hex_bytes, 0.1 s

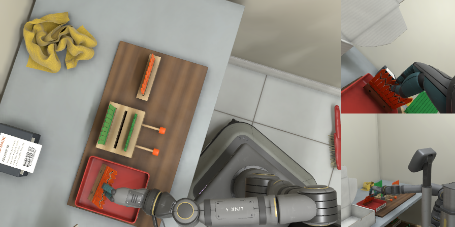R -161 1168 -90, -62 76 19, -72 -65 23, 0, tips 12 33 103, 14 43 105, 3 43 104. Camera 1268, 0 100 9, 100 0 0

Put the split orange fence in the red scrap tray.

802797808800800800FE8800800800800800800800800800
